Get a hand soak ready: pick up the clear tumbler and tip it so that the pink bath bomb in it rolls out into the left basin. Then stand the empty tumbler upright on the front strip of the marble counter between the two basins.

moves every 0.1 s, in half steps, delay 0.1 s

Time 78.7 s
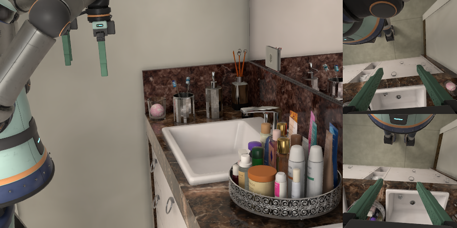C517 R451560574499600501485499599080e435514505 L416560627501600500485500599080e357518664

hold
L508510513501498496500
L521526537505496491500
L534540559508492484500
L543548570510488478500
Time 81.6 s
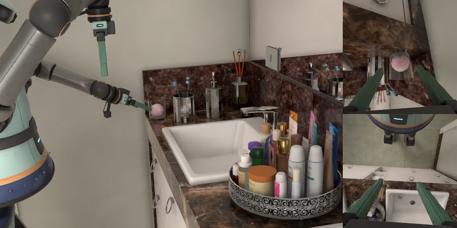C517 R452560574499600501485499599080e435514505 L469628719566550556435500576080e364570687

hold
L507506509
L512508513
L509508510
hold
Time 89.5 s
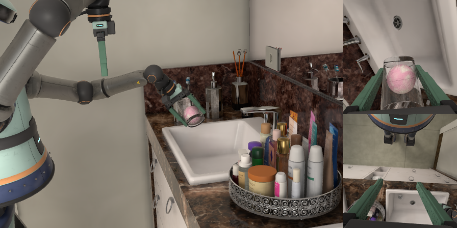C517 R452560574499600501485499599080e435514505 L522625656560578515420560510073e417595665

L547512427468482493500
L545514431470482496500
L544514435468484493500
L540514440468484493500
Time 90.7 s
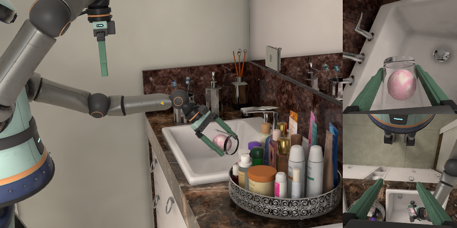C517 R452560574499600501485499599080e435514505 L548640621570570485438548438073e434601636

L511522493470482494500
L506514496470484496500
L503502499476486496500
L500502500482490498500
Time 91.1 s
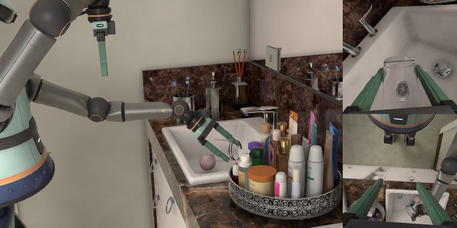C517 R452560574499600501485499599080e435514505 L550645619574564480448536422073e434603633

L499498502490494499500
L500500500496498499500
L500498500
hold
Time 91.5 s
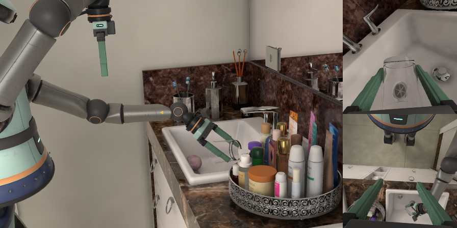C517 R452560574499600501485499599080e435514505 L550645619577561478453530417073e433605633

hold
hold
hold
hold
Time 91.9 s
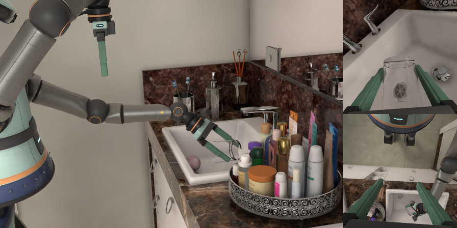C517 R452560574499600501485499599080e435514505 L550645619576561478453530417073e433605633

hold
hold
hold
hold
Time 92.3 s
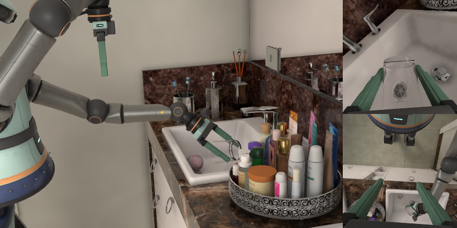C517 R452560574499600501485499599080e435514505 L550645619576561478453530417073e433605633

hold
hold
hold
hold
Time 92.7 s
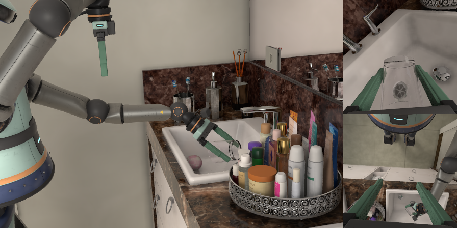C517 R452560574499600501485499599080e435514505 L550645619576561478453530417073e433605633

hold
hold
hold
hold
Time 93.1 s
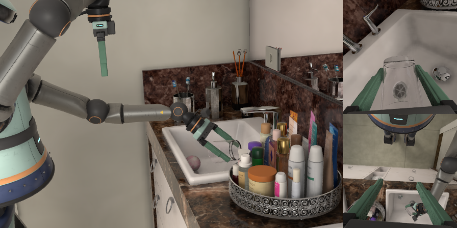C517 R452560574499600501485499599080e435514505 L550645619576561478453530417073e433605633

hold
L496478499510506497500
L493456495518514496500
L487448489524518493500e492504516
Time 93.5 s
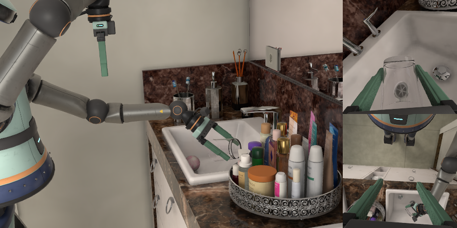C517 R452560574499600501485499599080e435514505 L550642619577561479451534420073e432605634

L484450484527520490500
L479458480529522491500
L477460475529522491500
L476466471528522493500
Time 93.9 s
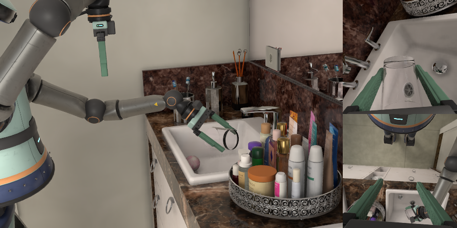C517 R452560574499600501485499599080e435514505 L546632615577561479442552437073e430606638

L474468465529522491500
L473470461529522491500
L473476461529522491500
L476478460529522491500
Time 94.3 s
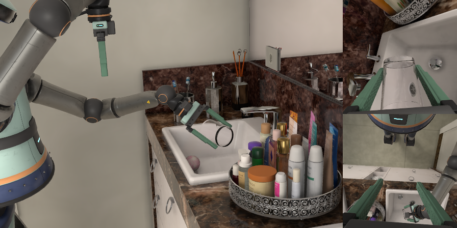C517 R452560574499600501485499599080e435514505 L540626607577560480437568461073e428607642

L475480457528522493500
L475482455528522493500
L477484458529522491500
L477486456529522491500
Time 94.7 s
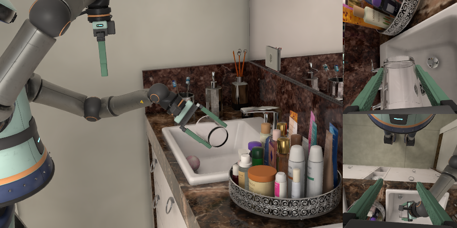C517 R452560574499600501485499599080e435514505 L535622599578560480437576484073e428606643

L479488452529522491500
L479490450529522491500
L479492450528522493500
L481492451528522493500
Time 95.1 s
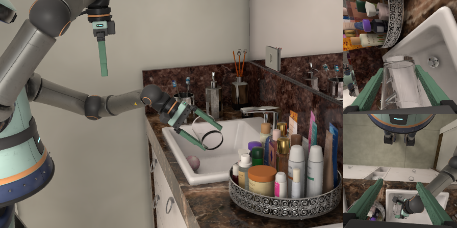C517 R452560574499600501485499599080e435514505 L530620587578559481443581516073e429604642

L483494452529522491500
L484496450529522491500
L486498450526520492500
L486498449528522493500
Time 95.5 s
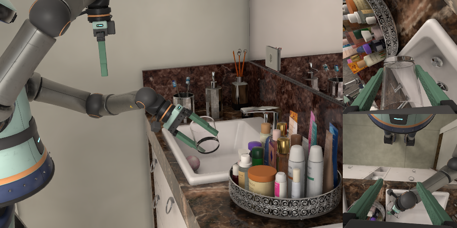C517 R452560574499600501485499599080e435514505 L527619576579559480453578542073e432602640

L486500449529522491500e513494475
L488500449529522491500
L489502447529522491500
L492502451529522491500
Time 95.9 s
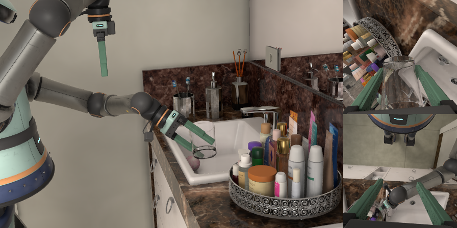C517 R452560574499600501485499599080e435514505 L524619566579558480464570562073e435600634

L493506449529522491500
L495506449528522493500
L495508447528522493500
L497508448529522491500
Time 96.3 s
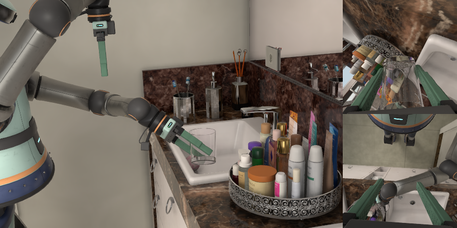C517 R452560574499600501485499599080e435514505 L523621554579558480482553583073e438596628

L499512449529522491500
L501514449529522491500e512476460
L501516449527522490500e512472460
L503518455527522490500
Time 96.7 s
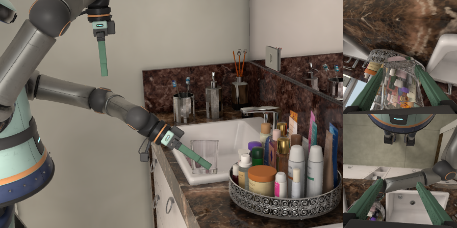C517 R452560574499600501485499599080e435514505 L523624542580557479501534594073e441592619

L505524457528520493500
L506530460528522493500
L506534466526522492500
L504538478524518492500
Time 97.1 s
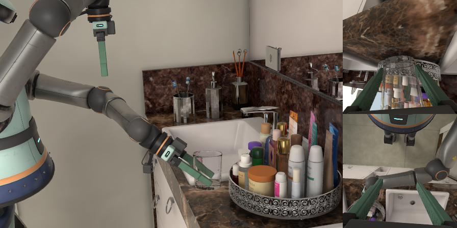C517 R452560574499600501485499599080e435514505 L524630533579557478518513598073e442589609

L502538488519514494500
L499532496511508498500
L499526497
L500514500
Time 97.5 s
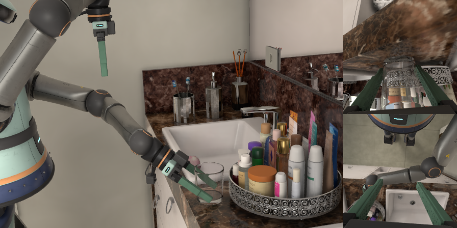C517 R452560574499600501485499599080e435514505 L525638530579557478527500596073e441590604

hold
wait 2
L500502500
L500508500
L498510499
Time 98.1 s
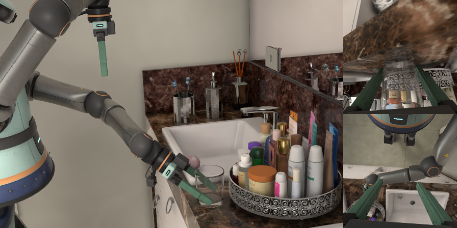C517 R452560574499600501485499599080e435514505 L525640531579557478526501596073e441591603

L498510499
L500498500
hold
L500498500
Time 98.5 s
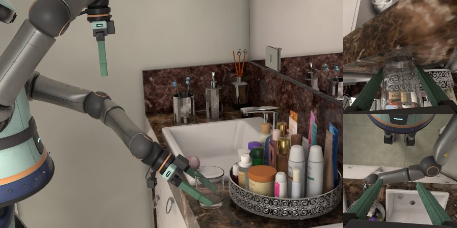C517 R451560574499600501485499599080e435514505 L525640530579557478527500596073e441591603

hold
hold
hold
L498500499500500500510
hold
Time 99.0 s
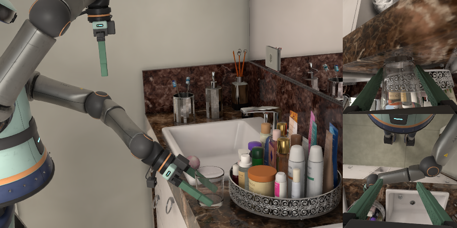C517 R452560574499600501485499599080e435514505 L525640530579557478526501596074e441591603

hold
hold
L499500502
L497498503
L488490504
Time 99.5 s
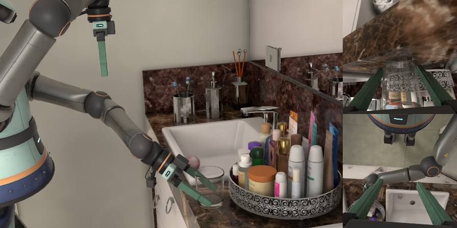C517 R452560574499600501485499599080e435514505 L525640531579557478527501596080e441591603

L472478507
L455466514
L438454519
L434446519
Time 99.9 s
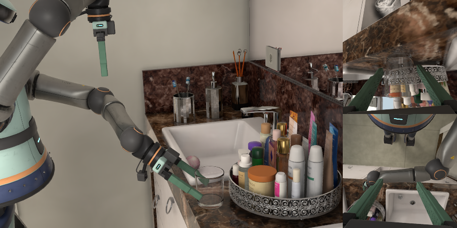C517 R452560574499600501485499599080e435514505 L519636532579557478526501596080e442590609

L436438518
L449440514
L467450510
L483466507
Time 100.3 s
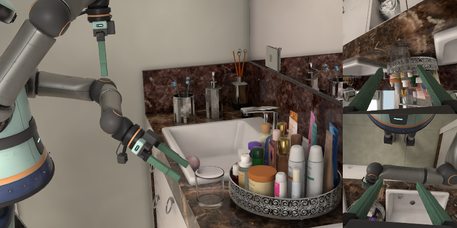C517 R451560574499600501485499599080e435514505 L505622536579557478527501596080e443584619

L493484502
hold
hold
L500502500501500498500
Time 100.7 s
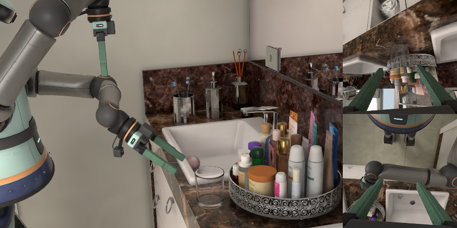C517 R452560574499600501485499599080e435514505 L503618537579557478526501596080e443581620

hold
L500500500
hold
hold
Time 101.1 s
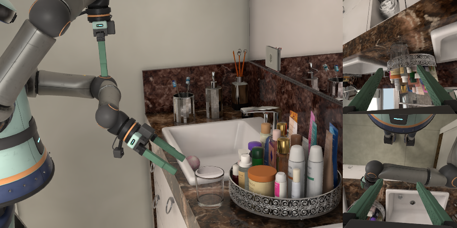C517 R452560574499600501485499599080e435514505 L503619537580556478527500596080e443582620

hold
hold
hold
hold
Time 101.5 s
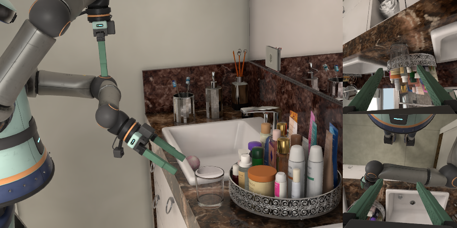C517 R452560574499600501485499599080e435514505 L503619537580556478526500596080e443582620

hold
hold
hold
hold
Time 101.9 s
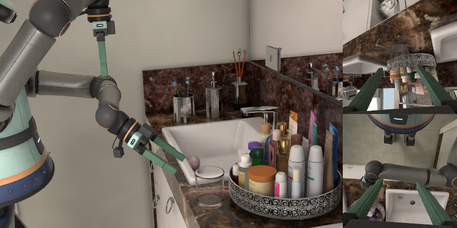C517 R451560574499600501485499599080e435514505 L503619537580556478526500596080e443582620

done
